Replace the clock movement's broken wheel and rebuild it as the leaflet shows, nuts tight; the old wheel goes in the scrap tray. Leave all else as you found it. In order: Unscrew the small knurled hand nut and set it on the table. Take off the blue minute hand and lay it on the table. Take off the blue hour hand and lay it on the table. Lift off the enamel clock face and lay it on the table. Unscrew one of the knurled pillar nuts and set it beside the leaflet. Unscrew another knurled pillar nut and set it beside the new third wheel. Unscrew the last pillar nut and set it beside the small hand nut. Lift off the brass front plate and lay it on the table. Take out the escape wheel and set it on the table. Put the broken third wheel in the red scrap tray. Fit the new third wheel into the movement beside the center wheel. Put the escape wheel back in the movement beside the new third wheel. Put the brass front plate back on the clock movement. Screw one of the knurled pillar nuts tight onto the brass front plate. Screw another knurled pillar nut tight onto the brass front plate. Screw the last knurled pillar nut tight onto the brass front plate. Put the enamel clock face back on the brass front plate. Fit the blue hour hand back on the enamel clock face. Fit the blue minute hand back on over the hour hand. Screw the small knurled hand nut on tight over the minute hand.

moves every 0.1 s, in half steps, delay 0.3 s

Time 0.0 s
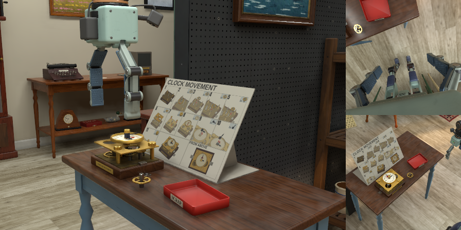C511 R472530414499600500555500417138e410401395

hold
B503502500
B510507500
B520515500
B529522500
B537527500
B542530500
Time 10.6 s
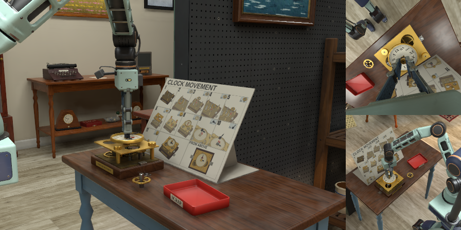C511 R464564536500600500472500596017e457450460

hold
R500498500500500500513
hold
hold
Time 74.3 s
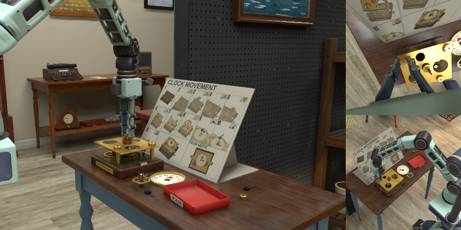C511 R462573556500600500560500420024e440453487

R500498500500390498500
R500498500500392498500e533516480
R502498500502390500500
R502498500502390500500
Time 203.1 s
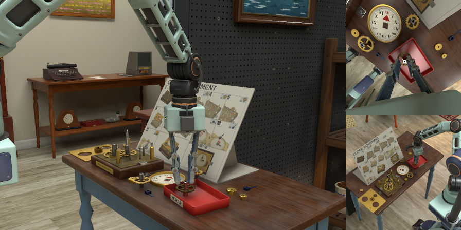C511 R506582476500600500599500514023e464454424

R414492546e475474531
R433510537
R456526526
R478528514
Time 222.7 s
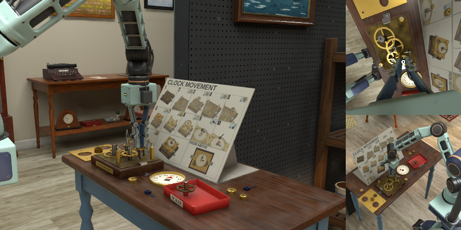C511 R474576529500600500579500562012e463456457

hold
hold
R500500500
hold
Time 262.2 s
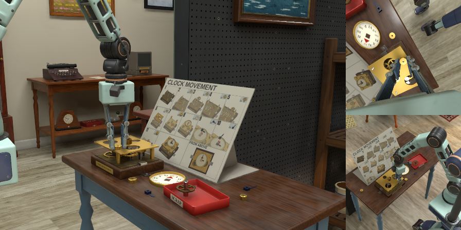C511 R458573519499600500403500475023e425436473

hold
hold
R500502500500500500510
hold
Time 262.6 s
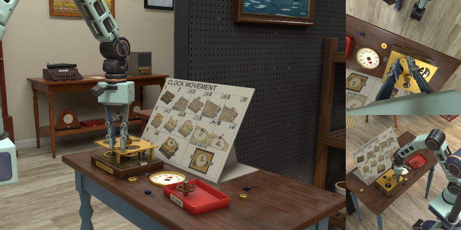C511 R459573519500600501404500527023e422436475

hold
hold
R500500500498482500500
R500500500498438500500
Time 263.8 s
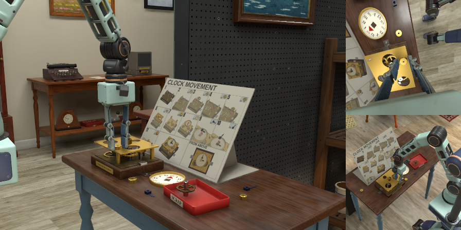C511 R459573519500600500429500430033e429436470

R500500500500390500500
R500500500500388500500e533508476
R500500500500388500500
R500502500500392500500
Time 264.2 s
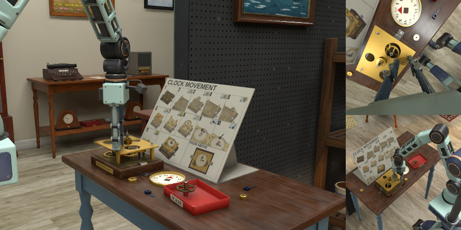C511 R459573519500600500494500400033e434437466

R500500500500390498500
R500500500500392498500
R500500500500390500500e536516474
R500500500500390500500
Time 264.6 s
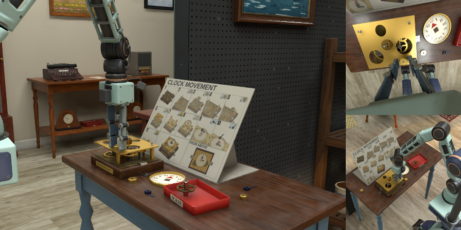C511 R459573519500600500579500438033e441439462

R502500500500390500500
R500500500500390500500
R500500500500392500500
R500502498500390498500e539526475
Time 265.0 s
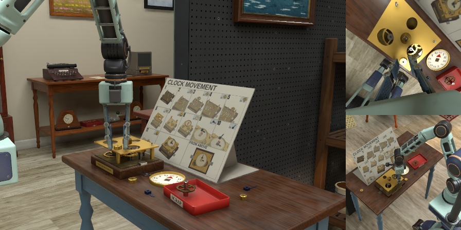C511 R459573519500600500600500506033e448442456

R500502500500392498500
R500500500500390500500
R500500500500388500500
R500500500500392500500e535536476
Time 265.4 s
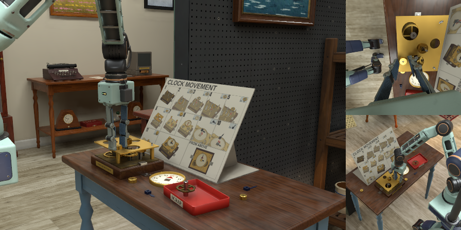C511 R459573519500600500552500585033e456447451

R500500500500410500486
R500500500500452500500
R500500500500486500500
hold
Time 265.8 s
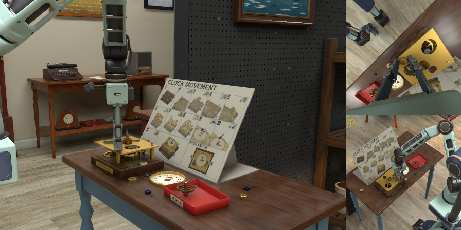C511 R459573519500600500471500596033e464454446

hold
R500502500
R500502500500518500500
R500502500500562500500
R500502500500596500500
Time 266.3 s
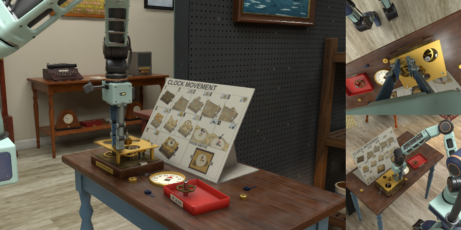C511 R459573519500600500451500587023e465456445

R500502500500608500500e469470521
R500502500500610500500
R500502500500612500500
R500502500500610500500
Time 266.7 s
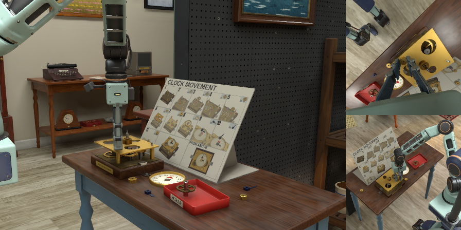C511 R459573519500600500491500600023e461452447

R500502502500608502500
R500502502500608502500e471482523
R500502502500610500500
R500502502500610500500
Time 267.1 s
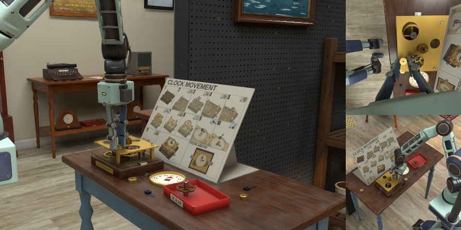C511 R459573519500600500569499573023e454445452

R500502502500610502500
R500502502500608502500
R500502502500610500500e473490523
R500502502500610500500
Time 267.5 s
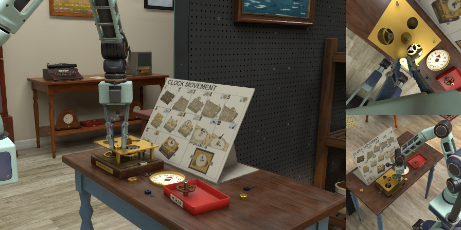C511 R459573519500600500600500497023e446441458

R502502502500610500500
R502502502500610500500
R502502502500610500500
R502502502500612500500
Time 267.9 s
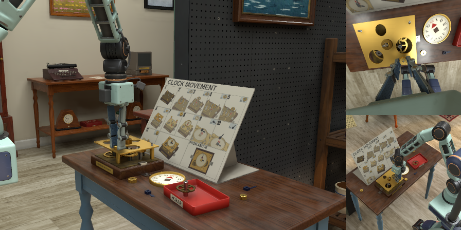C511 R458573519500600500572500431023e440438462

R502502502500610500500
R502502500500610500500e478498516
R502502500500610500500
R502502500500612500500
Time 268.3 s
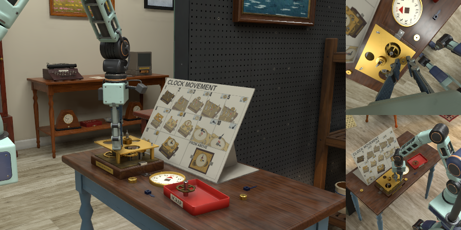C511 R458573519500600500486500401023e433436467

R502502500500610500500
R502502500500610500500
R502502500500610500500
R500502500500592500500
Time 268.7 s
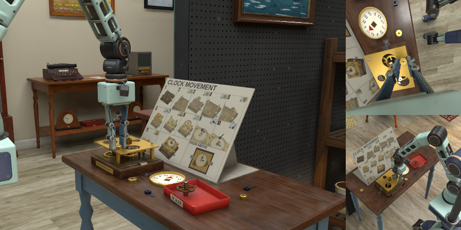C511 R458573519500600500416499445023e428436471

R500502500500548500500
R500502500500514500500
hold
hold
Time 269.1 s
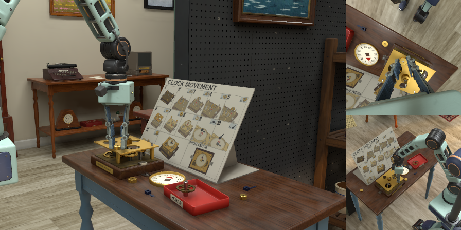C511 R459573519500600500402500521023e422436475

R500502500500500500510
hold
hold
R500500500
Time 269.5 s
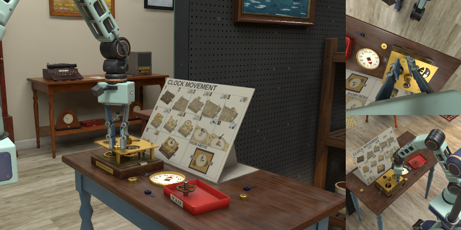C511 R459573519500600500404500527023e422436476

R500500500500482500500
R500500500500438500500e520500487
R500500500500402500500
R502500500500390498500
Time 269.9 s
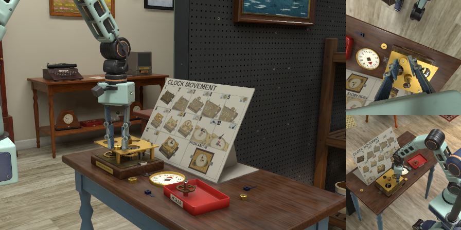C511 R459573519500600500404500527033e422436476

R500500500500390498500
R500500500500386500500
R500500500500390500500
R500500500500390500500e531504477
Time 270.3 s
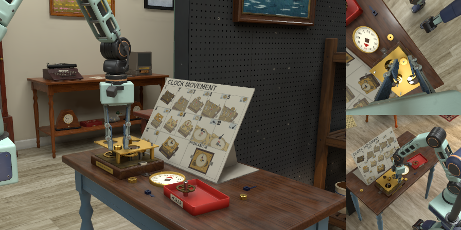C511 R459573519500600500403500475033e426436473

R500500500498390500500
R502500500500388500500
R498500500500390500500
R498500498500388498500
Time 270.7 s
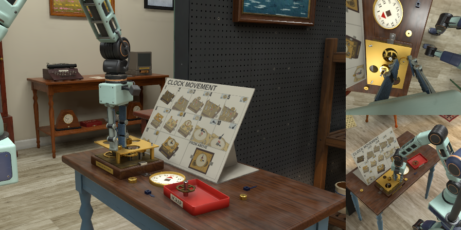C511 R459573519500600500455500410033e432436468

R500500500500390500500e533510476
R500500500500390500500
R502500500500390500500
R500500500500388498500
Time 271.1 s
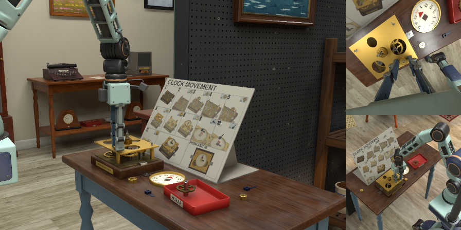C511 R459573519500600500539500408033e438438464

R500500500500388498500e535516476
R498502500500388500500
R500500500500390500500
R502500500500388500500
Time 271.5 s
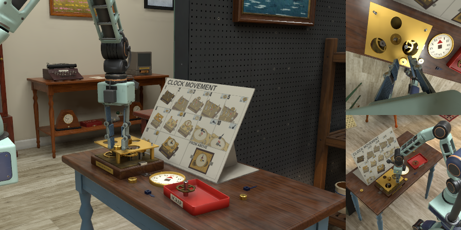C511 R459573519500600500595500468033e444440459

R500500500500388500500
R500500500500388498500e537528476
R500500500500406498486
R500502500500452500500
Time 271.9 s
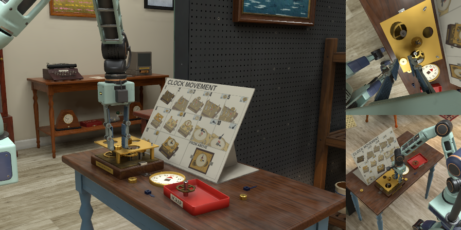C511 R459573519500600500586500551033e453444453

R500502500
R500500500500498500500
R500500500500518500500
R500500500500564500500
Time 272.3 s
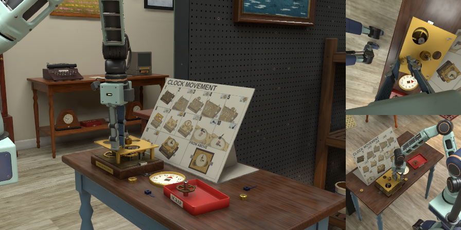C511 R459573519500600500528500596023e459449449

R500500500500600500500
R500500500500610500500
R500500502500614502500e467480524
R500500502500614502500
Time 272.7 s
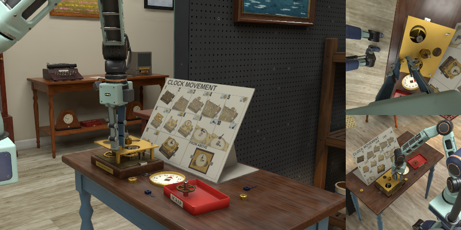C511 R459573519500600500548500588023e457447451

R500500502500614500500
R500500502500614500500
R500500502500614500500
R500500502500614500500e473490521
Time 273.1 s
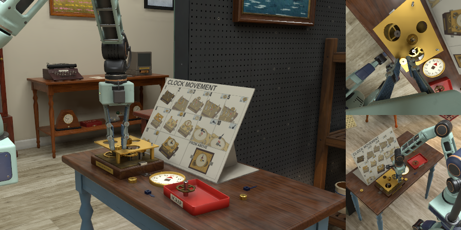C511 R459573519500600500598500522023e449442456

R502500502500612502500
R502500502500612502500
R502500502500604500500
R502500502500582498500
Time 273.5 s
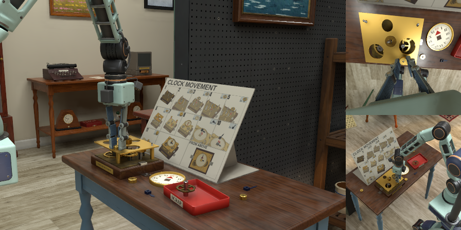C511 R458573519500600500585500447023e441439461

R502500502500564498500
R502500500500554500500
R502500500500554500500
R502500500500554500500
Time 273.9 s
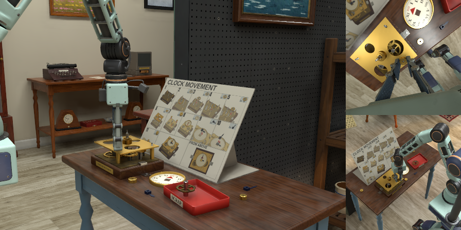C511 R458573519499600500515500401023e436437466

R502500500500548500500
R500500500500500500500
hold
hold
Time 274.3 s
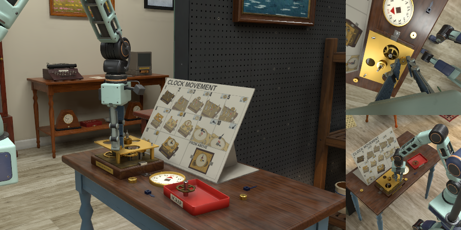C511 R458573519499600500473500404023e433437468

hold
hold
R500500500500506500500
R500500500500538500500
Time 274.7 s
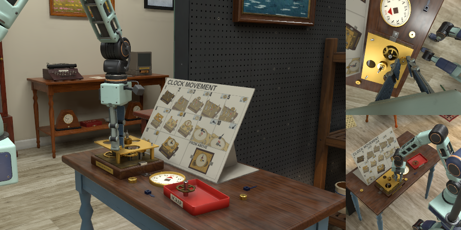C511 R458573519499600500472500404023e433437468

R500500500500572500500
R500500500500590500500
R500500500500586500500
R500500500500552500500
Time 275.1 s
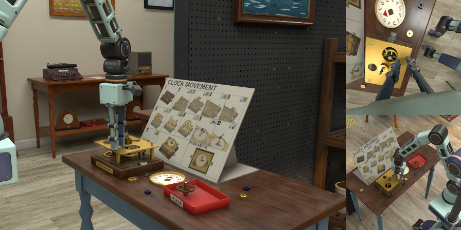C511 R458573519499600500455500411023e432436469

R500500500500518500500
hold
hold
R500500500500500500510
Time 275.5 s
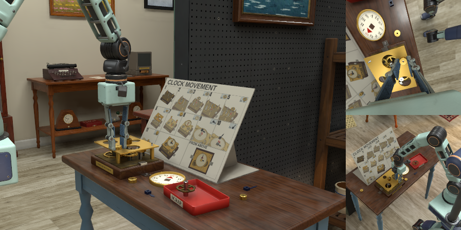C511 R458573519499600500418499443025e428436472

R500500500500500500509
hold
hold
hold
hold
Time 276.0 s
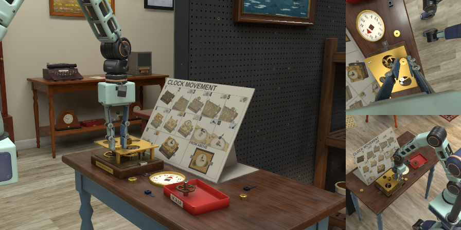C511 R458573519499600500417499444030e428436472

R500490498
R502480498500494500500
R505470493500472500500
R508466489500448500500
R512474484500428500500
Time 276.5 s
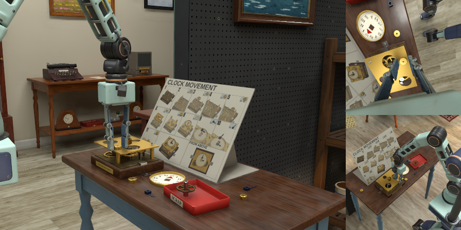C511 R458572519499600500417499444034e427436471

R511486482500416500500
R513494482500408500500e522498472
R515498481500404500500e526502471
R517502479500400498500e524504474
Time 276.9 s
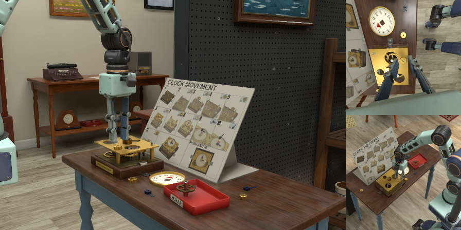C511 R460566517499600500443500418034e427433465

R515504477500398498500
R515506477498398500500
R515508479498398500500
R515508479500398500500
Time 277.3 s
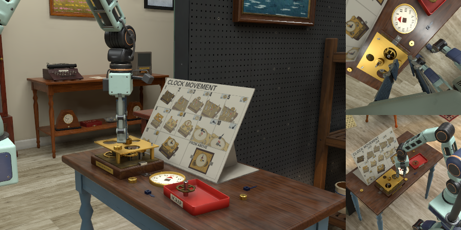C511 R463565512500600500513500401034e432433459

R515510479500402498500
R515512479500402498500
R513516482500406500500e534514472
R513520482500410500500e538518473
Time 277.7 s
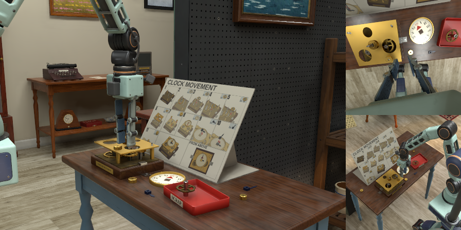C511 R466567508500600499579500438034e437434454

R513528482500414498500e539520477
R510544484500428498500e541528491
R507556491500448500500
R505560495500472500500
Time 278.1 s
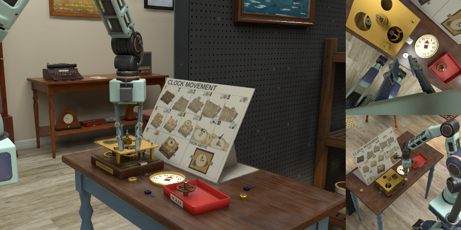C511 R469570504500600500600500498034e444437448

R502554498
R500538500
R500522500
R500510500
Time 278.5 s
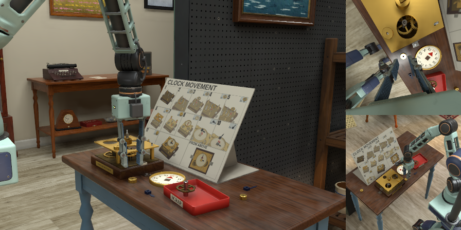C511 R471582501500600500589500546034e453444448

hold
hold
hold
hold
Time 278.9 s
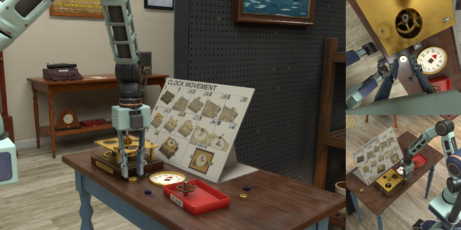C511 R471588501500600500589500546034e456447451

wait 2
R500504500
R500510500
R500516502
R500520502500498500500
R500518500
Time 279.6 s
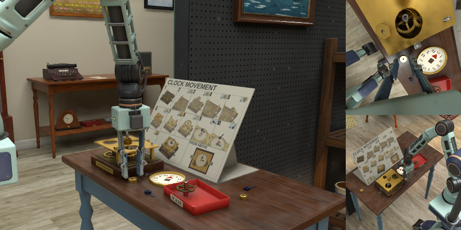C511 R471588501501600500589499546034e456447451

R500512500
R500506500
hold
hold
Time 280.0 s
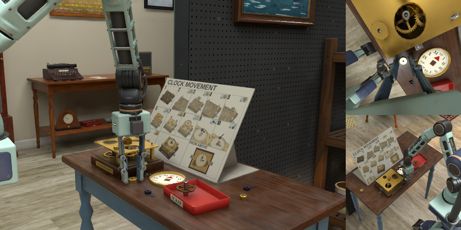C511 R471592501501600500589500546034e457449453

R500498500500500500486
hold
R500500500
hold
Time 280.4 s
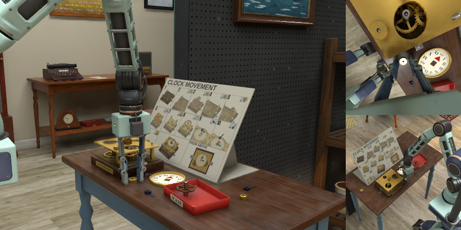C511 R471593501501600500589500546034e458449454

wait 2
R500492500
R500478500
R500458500
R500440502500496500500
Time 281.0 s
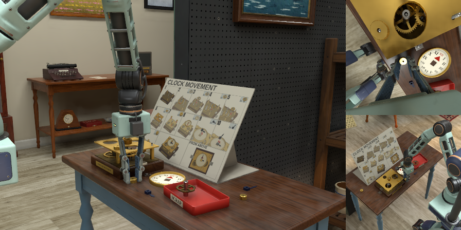C511 R471592501501600500589500546023e458449454

R506430513500480500500
R513426528498458500500
R522438547498432500500
R528452560500410500500
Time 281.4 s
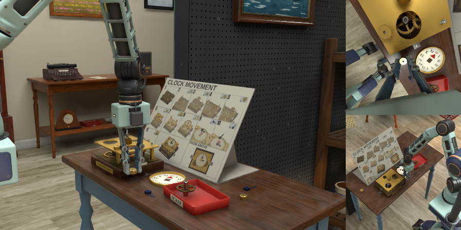C511 R471584501501600500588499547023e454444450

R531464566500400500500e546540495
R531470566500400500500e547548502
R531474566500402500500e542548511
R526480563502408500500e537546516
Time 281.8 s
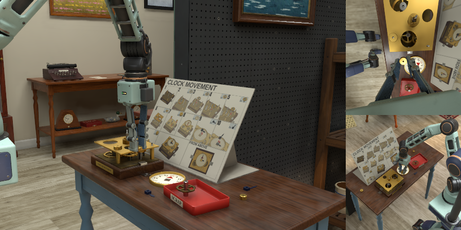C511 R476570510501600500555500583023e455445445

R522498549502426498500e533544519
R516518534502446498500
R507522519502470498500
R503518506
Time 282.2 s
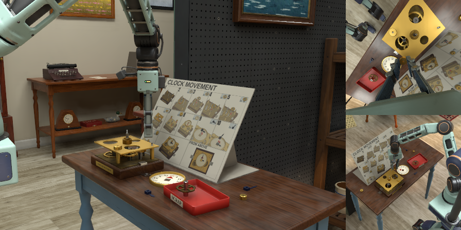C511 R482564525500600500484500599023e464455447

R500510500500498500500
hold
hold
hold
